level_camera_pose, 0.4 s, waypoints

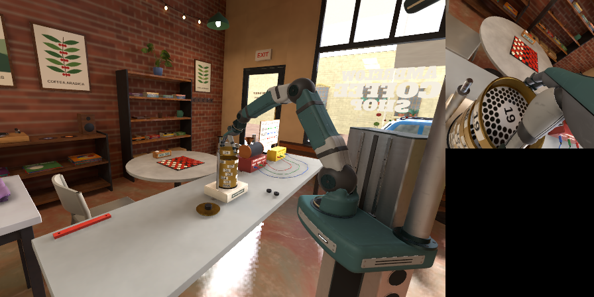R 42 272 1153, 0 100 0, -54 0 84, 96, tips 17 -25 117, 22 111 121, 4 110 124. Base. Camera 550, 1 22 97, 100 -4 0
R511568538500600500446500584096t500500500i500500500m500500500 B500500500

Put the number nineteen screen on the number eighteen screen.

R511570539500600500446500584096t496511503i498473506m501481502 B499500500
